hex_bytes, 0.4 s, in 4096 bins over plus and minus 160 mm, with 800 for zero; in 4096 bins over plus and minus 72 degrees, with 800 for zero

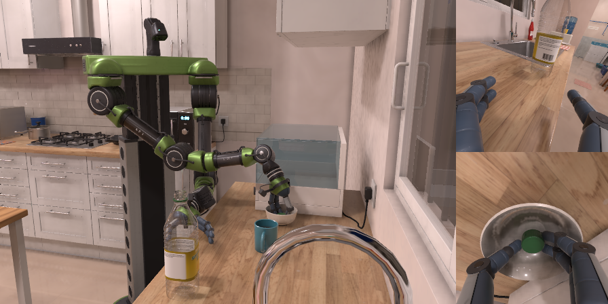R 205 525 1327, 15 99 9, -51 0 86, 29, tips 0 -23 145, 12 24 147, -12 21 146. L -116 496 1064, 19 24 -95, -97 -7 -22, 115, tips 0 67 145, 12 -65 147, -12 -66 147. Camera 558, 0 21 98, 100 0 0

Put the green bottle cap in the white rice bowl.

80A7FB812800800800E4780080080080080080080080080080080080080080080015C800800800800800800800800800
